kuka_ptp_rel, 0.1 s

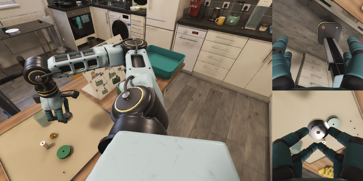R joints 63 85 -63 121 -93 86 105, 404 -348 183, 8 4 -100, -35 94 1, 35, tips 19 -24 131, 19 27 131, -19 6 130, -19 -5 130. L joints 125 68 -94 129 -61 104 -26, 329 227 344, 0 0 -100, 0 -100 0, 112, tips 19 66 131, 19 -66 131, -19 -66 131, -19 66 131. Torso joints 799. Base. Head -83 44. Camera 63 -82 623, 9 -71 -69, -99 -12 0

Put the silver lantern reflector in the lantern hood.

R: PTP_REL {A1 1.71, A2 5.09, A3 -2.17, A4 0.10, A5 1.73, A6 -1.19, A7 -0.62}
R: GRIP(20.3)
L: PTP_REL {A1 -0.07, A2 0.00, A3 -0.05, A4 0.00, A5 -0.09, A6 -0.06, A7 -0.03}
